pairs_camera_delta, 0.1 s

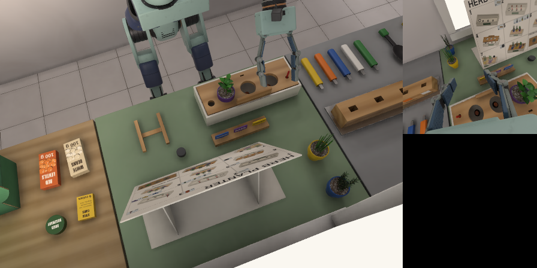R 223 -163 842, 15 93 32, -98 17 -4, 80. Base. Camera 891, -5 -41 -91

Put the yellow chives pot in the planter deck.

position x=+33 y=+43 z=-9 rotation rx=-1.2 ry=-2.6 rz=-7.6 | base forward=+0 left=+0 turn_left=+0.0
